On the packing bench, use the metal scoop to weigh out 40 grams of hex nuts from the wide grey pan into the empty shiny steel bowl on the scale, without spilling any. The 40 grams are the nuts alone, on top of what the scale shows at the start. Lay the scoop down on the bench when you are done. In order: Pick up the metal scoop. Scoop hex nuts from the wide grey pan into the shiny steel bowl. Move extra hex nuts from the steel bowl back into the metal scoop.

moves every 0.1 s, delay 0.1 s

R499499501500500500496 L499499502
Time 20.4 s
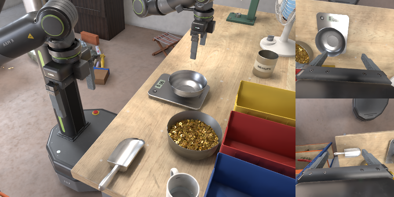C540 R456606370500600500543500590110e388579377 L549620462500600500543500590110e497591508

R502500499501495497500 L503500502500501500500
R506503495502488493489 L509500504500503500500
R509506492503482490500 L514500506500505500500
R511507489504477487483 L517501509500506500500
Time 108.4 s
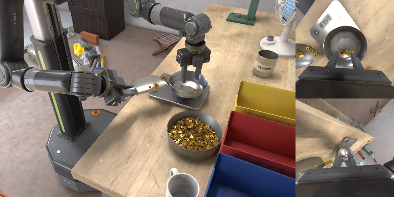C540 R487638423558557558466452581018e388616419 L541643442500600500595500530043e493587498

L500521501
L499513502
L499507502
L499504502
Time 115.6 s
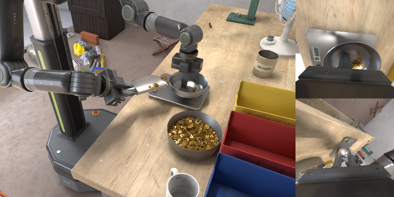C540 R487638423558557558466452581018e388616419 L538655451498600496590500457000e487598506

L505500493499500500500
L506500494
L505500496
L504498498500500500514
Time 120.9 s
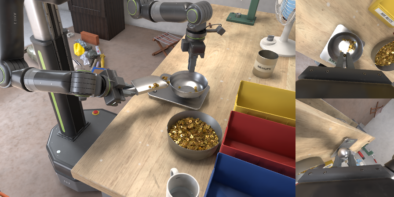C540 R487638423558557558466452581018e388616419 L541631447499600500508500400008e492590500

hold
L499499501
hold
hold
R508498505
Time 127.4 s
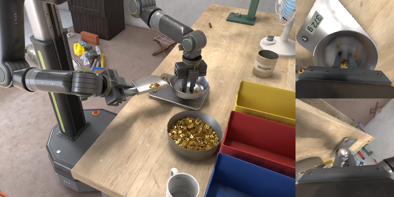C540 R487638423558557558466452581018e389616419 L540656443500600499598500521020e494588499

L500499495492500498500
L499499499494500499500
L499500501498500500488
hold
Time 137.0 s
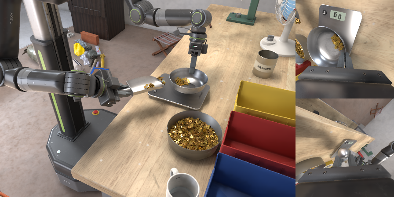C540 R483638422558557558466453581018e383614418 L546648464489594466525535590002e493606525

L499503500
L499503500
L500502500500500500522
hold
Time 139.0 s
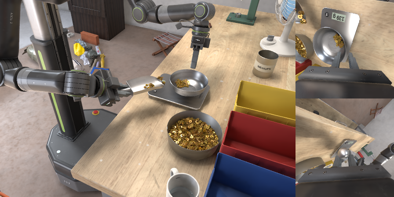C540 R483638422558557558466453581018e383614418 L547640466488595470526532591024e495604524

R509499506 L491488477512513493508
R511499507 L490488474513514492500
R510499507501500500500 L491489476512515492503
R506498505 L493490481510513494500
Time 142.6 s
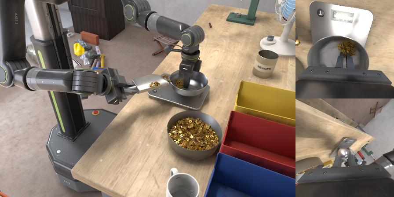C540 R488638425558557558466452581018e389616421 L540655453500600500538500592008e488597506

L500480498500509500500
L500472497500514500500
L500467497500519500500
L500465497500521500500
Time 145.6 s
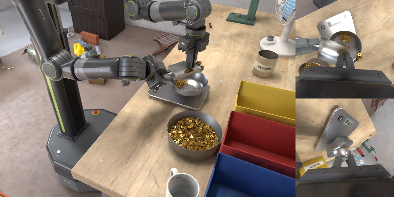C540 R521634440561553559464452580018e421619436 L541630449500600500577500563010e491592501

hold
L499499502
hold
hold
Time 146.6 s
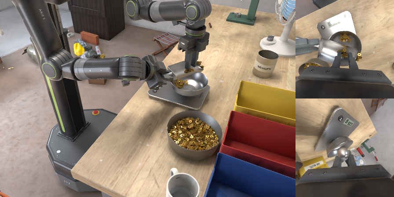C540 R520634440561553559464452580018e421619436 L541630449500600500577500563022e491592501

R483507494499500503500
R477507491499500503500 L499499501500499500503
R472504488 L499499501500493500500
R468501486 L499499501500488500500
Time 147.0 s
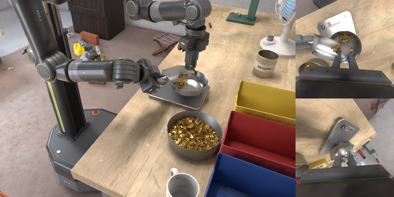C540 R514637437558557558466452581018e415619434 L541630449500600500577500564022e491592501

R466500486 L499499501500491500500
R466500486
R467500486
R468500486 L500502502
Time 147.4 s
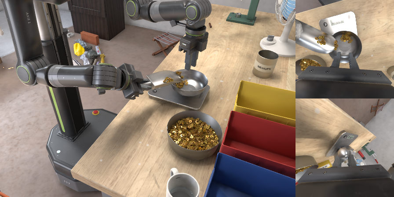C540 R499638430558557558466452581018e401619427 L541630449500600500569500573025e491591501

R473499489 L499512501
R480499492 L499523501500500500497
R490500497 L500528501
R497499500 L500529501
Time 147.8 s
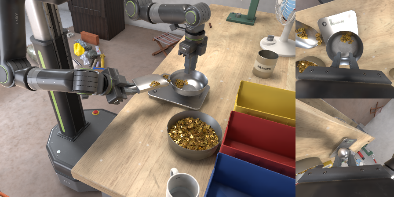C540 R487638425558557558466452581018e388616421 L541636449500600500569500573025e491592501

L499529501
L499526501
L499515501
hold
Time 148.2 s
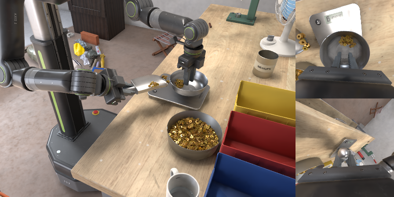C540 R487638424558557558466452581018e387616420 L541649449499600500569500573022e491593502

hold
hold
hold
hold
L498504503500497500497
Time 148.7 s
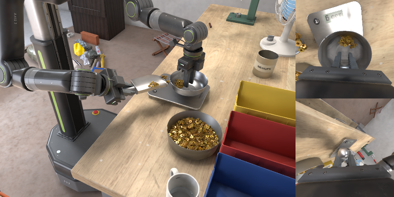C540 R486638424558557558466452581018e387616420 L541650449500600500569500573022e491593503

L496508504501494501496
L496509504501494501500
L498507503
L498506503500499500500
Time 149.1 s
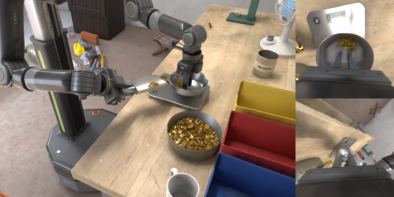C540 R487638424558557558466452581018e387616420 L540654449499600501563500577018e491593503

L498505502
hold
L499500502
hold
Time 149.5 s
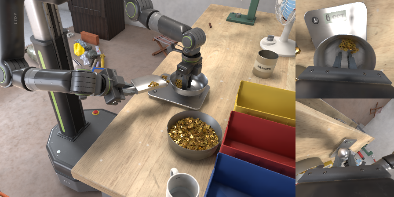C540 R487638424558557558466452581018e388616420 L539656450499600501563500578018e491594503

hold
hold
hold
hold
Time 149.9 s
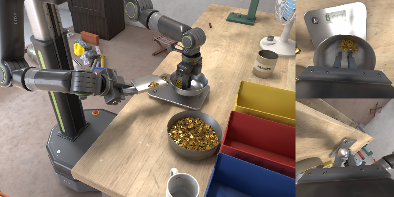C540 R487638424558557558466452581018e388616420 L539656450499600501563500578018e490594503

L497499503
L495498505
L494499506
L495499506
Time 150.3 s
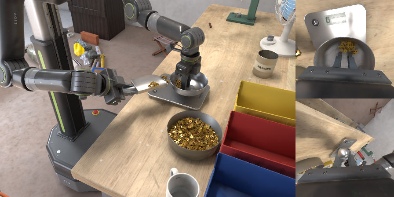C540 R487638424558557558466452581018e388616420 L538656451499600501563500578018e489595504

L495499506
L496499505
L497499504
L498499503500500500490
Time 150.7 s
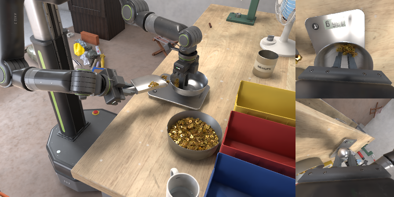C540 R487638424558557558466452581018e387616420 L537656452499600501563500578018e486597505

hold
L499500501
hold
hold
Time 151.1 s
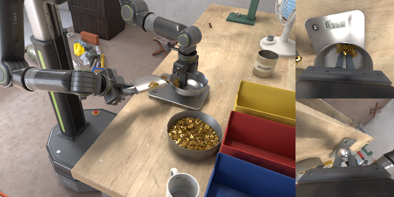C540 R487638424558557558466452581018e388616420 L536656453499600501563500578008e486598505

hold
hold
hold
hold
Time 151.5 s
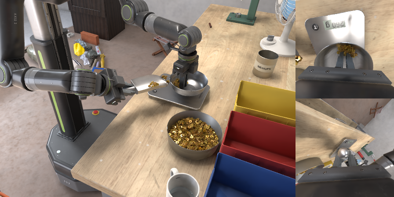C540 R487638424558557558466452581018e388616420 L536656453499600501563500578008e486598505

L500497501
L501494500
L501490500500503500500
L502486500500508500500
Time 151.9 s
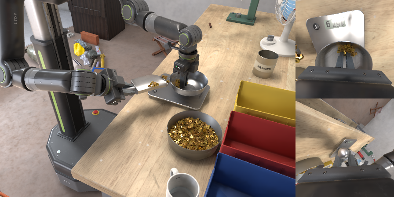C540 R487638424558557558466452581018e388616420 L537654452499600501564500577008e486597505

L502480499499515500500
L503474498499521499500
L503472497499524499500
L503472497500524500500
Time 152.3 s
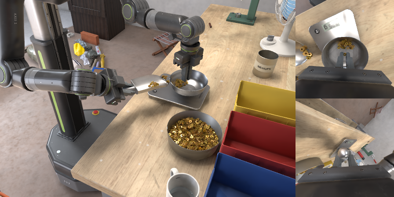C540 R487638424558557558466452581018e388616420 L538645451500600501581500558008e487596504

L503473498500524500500
L503474498499524500500
L502479499499520500500
L502484499499514499500
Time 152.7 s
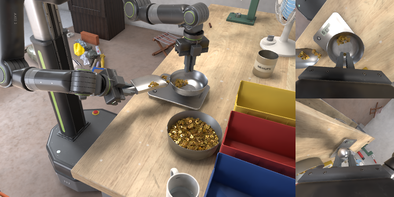C540 R487638424558557558466452581018e387616420 L540633449500600500597500525008e489593502

L501491500500508499500
hold
hold
hold
hold
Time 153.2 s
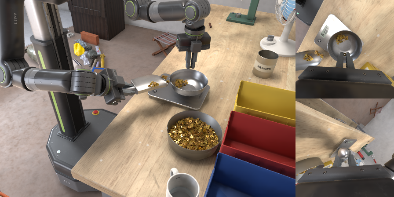C540 R487638424558557558466452581018e388616420 L540630449501600500599499516008e490592501

hold
hold
hold
hold
L499499502
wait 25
R508498506
R518498510
R527498514499500500500
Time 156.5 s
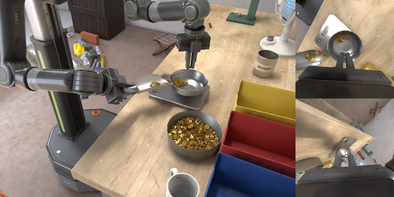C540 R489638426558557558466452581018e389617421 L540630449501600500599499516008e490592501

R532497517
R534497518
R534498517
R532498516
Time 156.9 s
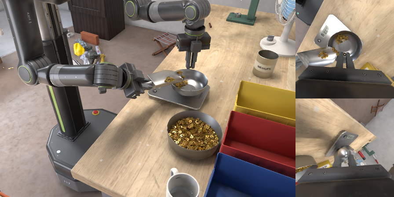C540 R504638432558558558466452581018e404619428 L541630449501600500599499516008e490592501

R530497515
R526493513501500498500
R521490511502500496500
R515491508
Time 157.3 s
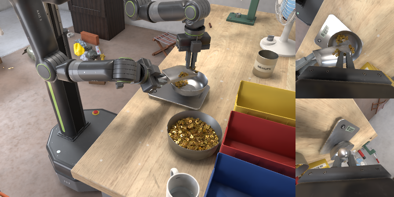C540 R516636438559556559465452581018e417619434 L540630449501600500599499516008e490592501

R510492506501500497500 L499499501500500500514
hold
hold
R499499501
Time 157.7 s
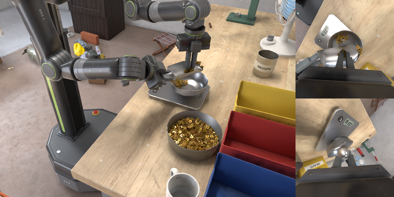C540 R520634440560553559464452580018e421619435 L540630449501600500599499516008e490592501

hold
R500499501
hold
hold
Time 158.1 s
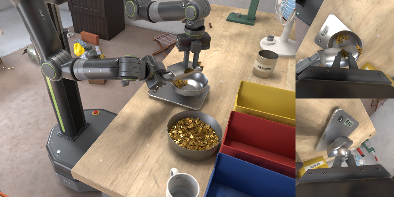C540 R520634440560553559464452580018e421619435 L540630449501600500599499516022e490592501

hold
hold
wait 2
R498499501
R493503499499500501500
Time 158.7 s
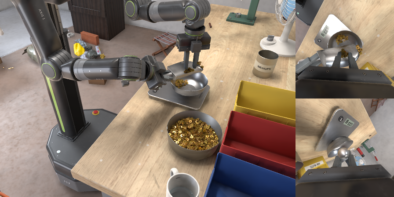C540 R520634440560553559464452580018e421619435 L540630449501600500599499516022e490592501

R486506495499500503500
R477507491499500503500
R469506488499500502500 L498499502499498500497
R463504486499500501500 L498499503500490500500
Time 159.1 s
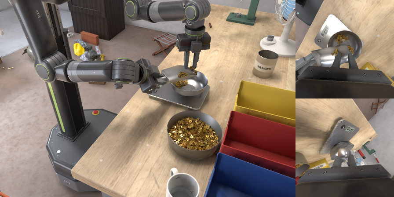C540 R513637437558557558466452581018e416619434 L541630449501600500599500516022e490592501

R460501485 L499499505500481501500
R459500484 L499499506500477501500
R461500484 L499499506500479500500
R467500487 L499499504500487500500
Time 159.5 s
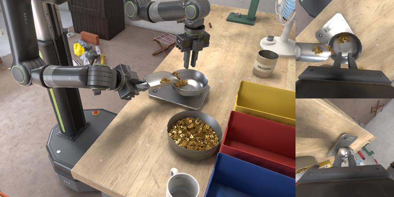C540 R495638429558557558466453581018e399619427 L540630451500600500590500543019e490593501

R476500492
R487500496
R496499500
hold
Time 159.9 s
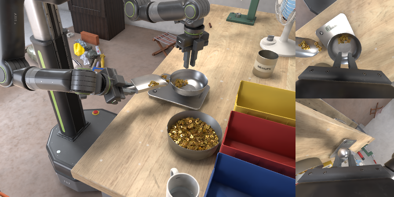C540 R486638425558557558466453581018e388616421 L540630451500600500587500550019e490593502

hold
L500509501
L501521501
L501529501
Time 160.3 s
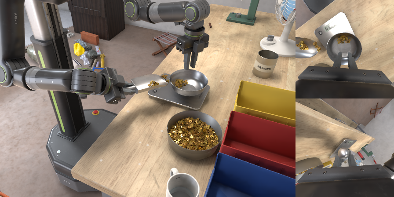C540 R486638425558557558466453581018e388616421 L540633451500600500587500549019e490593502

L501532501
L501533502
L500530502
L499523501499501499500
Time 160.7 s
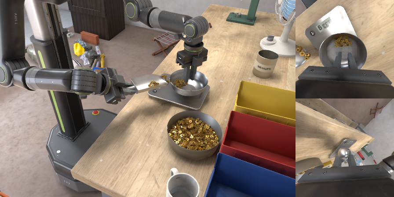C540 R487638425558557558466453581018e388616421 L541648451499600500587500549019e490594504

L499516501
L499510501
L499505502500500500500
hold
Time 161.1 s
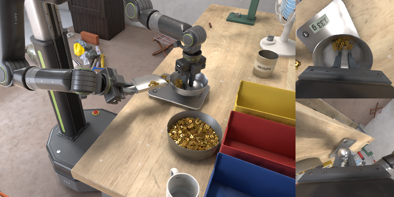C540 R487638425558557558466453581018e388616421 L541655451500600500587500549019e490595504

L500500501
hold
hold
L497499504
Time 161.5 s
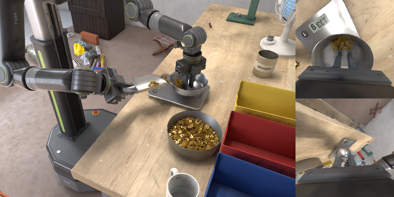C540 R487638425558557558466453581018e388616421 L541655450500600500587500549019e491594504

L496500506
L496500507
L496499507
L495499507
